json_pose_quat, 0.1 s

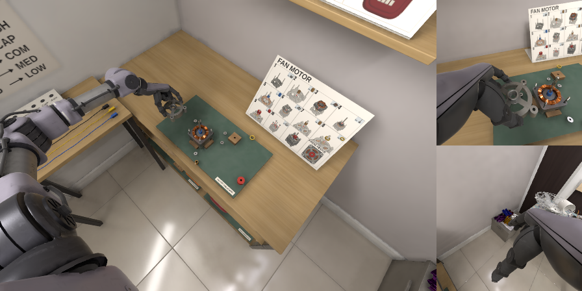R 403 -362 246, 31 13 -94, 39 -92 0, 96, tips 15 -12 123, 26 105 124, 5 106 125, -16 106 122, -40 102 103. L 454 542 158, 1 -46 -89, -99 -13 5, 51, tips 15 -2 125, 25 -93 126, 5 -45 63, -12 -42 56, -28 -40 51. Base. Head 43 63. Camera 206 43 833, 33 31 -89, 68 -73 0
{"right": {"position": [0.403, -0.362, 0.246], "rotation": [0.036, -0.966, -0.193, -0.168], "gripper": 0.096, "thumb": [0.015, -0.012, 0.123], "index": [0.026, 0.105, 0.124], "middle": [0.005, 0.106, 0.125], "ring": [-0.016, 0.106, 0.122], "little": [-0.040, 0.102, 0.103]}, "left": {"position": [0.454, 0.542, 0.158], "rotation": [0.172, 0.733, -0.638, 0.160], "gripper": 0.051, "thumb": [0.015, -0.002, 0.125], "index": [0.025, -0.093, 0.126], "middle": [0.005, -0.045, 0.063], "ring": [-0.012, -0.042, 0.056], "little": [-0.028, -0.040, 0.051]}, "base": [0.000, 0.000, 0.000], "head": [0.754, 1.101]}

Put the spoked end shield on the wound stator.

{"right": {"position": [0.403, -0.362, 0.247], "rotation": [0.035, -0.966, -0.193, -0.168]}, "left": {"position": [0.458, 0.524, 0.195], "rotation": [0.174, 0.736, -0.634, 0.162], "gripper": 0.036, "thumb": [0.018, -0.023, 0.124], "index": [0.023, -0.072, 0.126], "ring": [-0.011, -0.041, 0.057], "little": [-0.027, -0.040, 0.051]}}
